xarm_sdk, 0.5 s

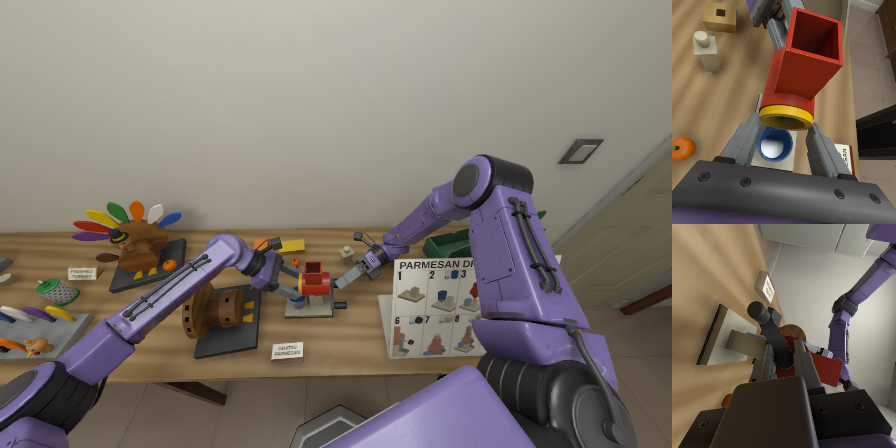R 426 -170 972, -18 95 -26, -42 16 89, 26. L 474 -52 972, -30 -64 -71, -93 36 7, 59. Base. Camera 126 -30 1547, 65 -27 -71, -38 -92 0
right.set_servo_cartesian([426.3, -169.8, 971.6, 105.9, 21.6, -163.6])
right.set_gripper_position(238)
left.set_servo_cartesian([473.9, -52.3, 972.3, 174.7, -44.7, -107.2])
left.set_gripper_position(531)
base.move(0.0, 0.0, 0.0)

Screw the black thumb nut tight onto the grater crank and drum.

right.set_servo_cartesian([425.4, -170.4, 971.7, 91.8, 2.6, -166.5])
right.set_gripper_position(1)
left.set_servo_cartesian([473.8, -54.3, 971.8, 225.5, -35.1, -141.3])
left.set_gripper_position(444)
